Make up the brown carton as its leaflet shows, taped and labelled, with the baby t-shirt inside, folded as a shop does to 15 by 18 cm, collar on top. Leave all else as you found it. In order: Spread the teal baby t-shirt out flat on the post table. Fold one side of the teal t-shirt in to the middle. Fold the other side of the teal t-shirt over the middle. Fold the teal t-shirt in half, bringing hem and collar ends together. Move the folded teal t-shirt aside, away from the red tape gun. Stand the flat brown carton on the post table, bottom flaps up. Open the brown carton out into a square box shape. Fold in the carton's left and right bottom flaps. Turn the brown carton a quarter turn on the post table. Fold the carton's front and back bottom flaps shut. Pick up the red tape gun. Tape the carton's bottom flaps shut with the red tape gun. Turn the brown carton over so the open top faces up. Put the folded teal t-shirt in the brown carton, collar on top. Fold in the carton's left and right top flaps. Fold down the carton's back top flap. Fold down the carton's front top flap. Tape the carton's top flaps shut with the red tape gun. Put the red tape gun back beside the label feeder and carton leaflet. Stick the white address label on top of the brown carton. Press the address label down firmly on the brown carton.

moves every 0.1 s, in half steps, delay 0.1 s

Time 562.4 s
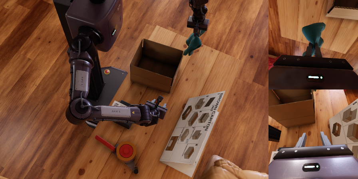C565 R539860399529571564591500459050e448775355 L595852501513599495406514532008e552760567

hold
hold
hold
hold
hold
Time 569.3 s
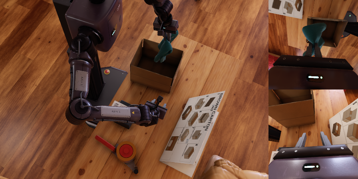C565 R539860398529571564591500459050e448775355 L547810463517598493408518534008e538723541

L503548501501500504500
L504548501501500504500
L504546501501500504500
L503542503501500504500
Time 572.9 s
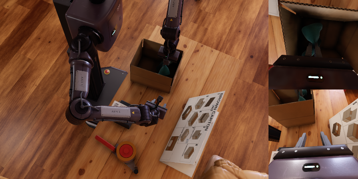C565 R539860398529571564591500459050e448775355 L550868461497600497406498535008e556753524

hold
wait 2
L493506505
L487514506501500502500
L484518510501500504500
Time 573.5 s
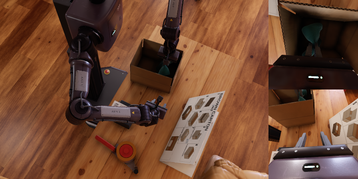C565 R539860398529571565591500459050e448775355 L550869462497600497406498535008e556754524

L484518510499500504500
L484516508
L484516508499500504500
L483516506499500504500
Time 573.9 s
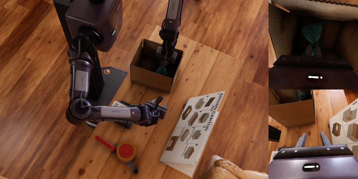C565 R539860398529571564591500459050e448775355 L546873463494600497406495535008e557757524

L484514508499500504500
L484514508499500504500
L482516508499500504500
L482516508499500504500
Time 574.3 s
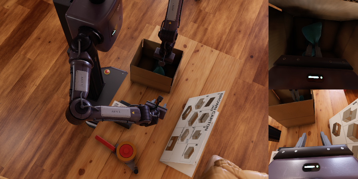C565 R539860398529571565591500459050e448775355 L543877464490600497407492535008e558760524

L482514508499500504500
L482514508499500504500
L482516508499500504500
L482516508499500504500
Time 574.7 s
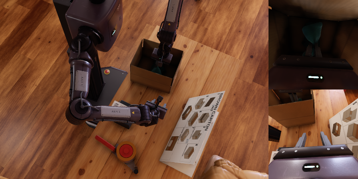C565 R539860398529571564591500459050e448775355 L539880465487599497407489535008e558763524

L482514508500500506500
L482514508500500506500
L482516508498498505500
L480516509498498505500
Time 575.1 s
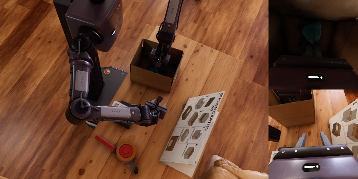C565 R539860398529571564591500459050e448775355 L535884467483599497407485534008e559766525

L480514509500500506500
L483512506
L483514506499500504500e503518503
L482514508500500506500e503530508
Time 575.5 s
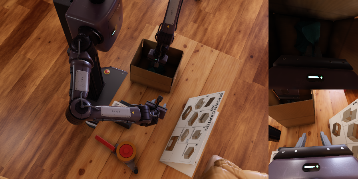C565 R539860398529571564591500459050e448775355 L531887468480598496408482534008e560770525

L482514508e503530508
L482516508499500504500
L482516510500500506500
L482514510
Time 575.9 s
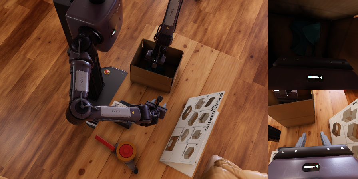C565 R539860398529571564591500459050e448776355 L527891469476597496409478534008e560775527

L482514508501500504500
L483514506501500504500
L487510506499500504500
L489506506
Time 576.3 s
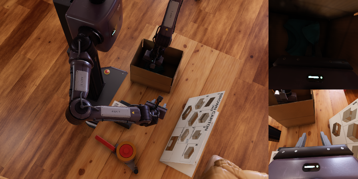C565 R539860398529571565591500459050e448776355 L524894471473596497409476534008e560778526

L493504505
hold
L499500503
hold
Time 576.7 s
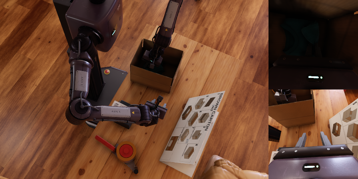C565 R539860398529571565591500459050e448776355 L523895471472596497409475534008e560778526

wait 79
L500496500
L504490499
L510480499501500496500
L514474497500500494500
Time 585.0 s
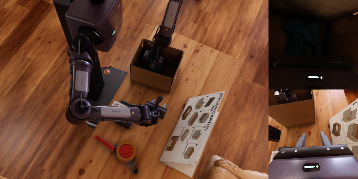C565 R539860398529571565591500459050e448776355 L524893471474596497409476534008e560776527

L516470497500500494500
L518466498499500492500
L521464495499500492500
L521466495499500492500
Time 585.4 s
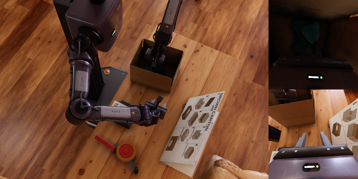C565 R539860398529571565591500459050e448776355 L529886469479598497408482534008e560771527

L523468494500500494500
L523470494500500494500
L523470494500500494500
L525470493500502494500
